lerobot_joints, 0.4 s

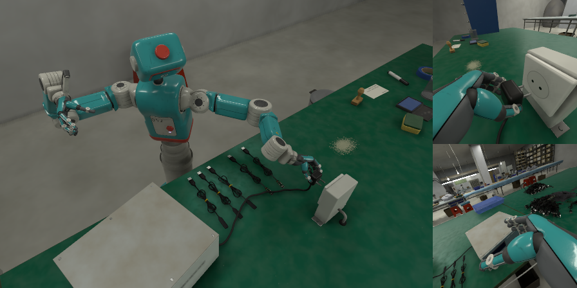R joints 97 48 -29 104 -93 75 -92, 389 -97 308, 12 92 -36, 99 -13 0, 63, tips 10 -8 81, 14 69 82, 3 70 83, -8 70 80, -19 69 68. L joints 40 87 -22 82 27 -89 142, 316 556 95, 51 55 -66, 71 -70 -3, 31, tips 9 -9 82, 13 -50 83, 3 -50 83, -8 -50 80, -18 -46 72. Torso joints 165. Camera 895 327 760, -71 -10 -70, -14 99 0
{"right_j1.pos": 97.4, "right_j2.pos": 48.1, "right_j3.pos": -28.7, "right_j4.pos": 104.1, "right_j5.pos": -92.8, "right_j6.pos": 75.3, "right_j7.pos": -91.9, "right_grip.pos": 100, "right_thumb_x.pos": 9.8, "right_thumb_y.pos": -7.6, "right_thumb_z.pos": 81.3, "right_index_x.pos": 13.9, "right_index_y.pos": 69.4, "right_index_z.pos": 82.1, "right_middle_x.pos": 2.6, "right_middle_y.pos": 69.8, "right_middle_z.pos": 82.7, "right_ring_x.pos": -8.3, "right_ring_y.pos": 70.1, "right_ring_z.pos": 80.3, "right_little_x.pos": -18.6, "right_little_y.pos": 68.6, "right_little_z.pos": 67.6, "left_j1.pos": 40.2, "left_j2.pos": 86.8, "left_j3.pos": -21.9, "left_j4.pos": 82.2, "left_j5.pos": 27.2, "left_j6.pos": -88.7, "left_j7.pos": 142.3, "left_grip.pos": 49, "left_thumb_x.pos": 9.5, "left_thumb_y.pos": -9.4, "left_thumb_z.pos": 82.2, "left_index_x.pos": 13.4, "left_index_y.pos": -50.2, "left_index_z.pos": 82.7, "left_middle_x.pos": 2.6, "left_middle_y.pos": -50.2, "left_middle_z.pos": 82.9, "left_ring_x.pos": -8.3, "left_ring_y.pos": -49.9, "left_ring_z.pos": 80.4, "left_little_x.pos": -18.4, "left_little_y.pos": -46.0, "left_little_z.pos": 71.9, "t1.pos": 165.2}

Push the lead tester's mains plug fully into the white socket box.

{"right_j1.pos": 97.4, "right_j2.pos": 48.1, "right_j3.pos": -28.7, "right_j4.pos": 104.1, "right_j5.pos": -92.8, "right_j6.pos": 75.3, "right_j7.pos": -91.9, "right_grip.pos": 100, "right_thumb_x.pos": 9.8, "right_thumb_y.pos": -7.6, "right_thumb_z.pos": 81.3, "right_index_x.pos": 13.9, "right_index_y.pos": 69.4, "right_index_z.pos": 82.1, "right_middle_x.pos": 2.6, "right_middle_y.pos": 69.8, "right_middle_z.pos": 82.7, "right_ring_x.pos": -8.3, "right_ring_y.pos": 70.0, "right_ring_z.pos": 80.3, "right_little_x.pos": -18.6, "right_little_y.pos": 68.6, "right_little_z.pos": 67.6, "left_j1.pos": 40.8, "left_j2.pos": 84.6, "left_j3.pos": -22.3, "left_j4.pos": 79.7, "left_j5.pos": 22.0, "left_j6.pos": -85.3, "left_j7.pos": 142.4, "left_grip.pos": 25, "left_thumb_x.pos": 10.9, "left_thumb_y.pos": -32.4, "left_thumb_z.pos": 76.2, "left_index_x.pos": 13.0, "left_index_y.pos": -37.9, "left_index_z.pos": 79.6, "left_middle_x.pos": 3.2, "left_middle_y.pos": -44.1, "left_middle_z.pos": 81.6, "left_ring_x.pos": -8.4, "left_ring_y.pos": -44.9, "left_ring_z.pos": 79.8, "left_little_x.pos": -18.3, "left_little_y.pos": -45.9, "left_little_z.pos": 71.9, "t1.pos": 165.2}
